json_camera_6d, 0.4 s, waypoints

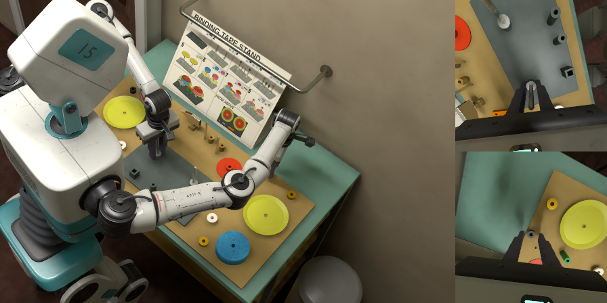R 146 57 1850, -11 57 82, -41 72 -56, 39. L -228 4 1838, -11 57 82, -80 44 -41, 26. Base. Camera 1574, 11 -57 -82
{"right": {"position": [0.146, 0.057, 1.850], "rotation": [0.904, 0.399, -0.158, -0.415, 0.721, -0.555], "gripper": 0.039}, "left": {"position": [-0.228, 0.004, 1.838], "rotation": [0.595, 0.694, -0.405, -0.796, 0.441, -0.415], "gripper": 0.026}, "base": [0.000, 0.000, 0.000]}

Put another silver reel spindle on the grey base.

{"right": {"position": [0.146, 0.057, 1.850], "rotation": [0.902, 0.399, -0.163, -0.418, 0.719, -0.555], "gripper": 0.039}, "left": {"position": [-0.228, 0.005, 1.837], "rotation": [-0.256, 0.778, -0.574, -0.961, -0.271, 0.061], "gripper": 0.021}, "base": [0.000, 0.000, 0.000]}
